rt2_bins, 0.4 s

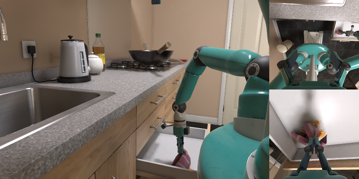R 338 -494 562, -10 10 -99, -18 -98 -8, 2. L 371 -8 1215, 0 0 -100, 0 -100 0, 96. Camera 206 532 1103, 35 -91 -21, -93 -36 0

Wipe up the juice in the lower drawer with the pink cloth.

0 123 112 114 127 126 128 255 128 128 128 128 128 128 0
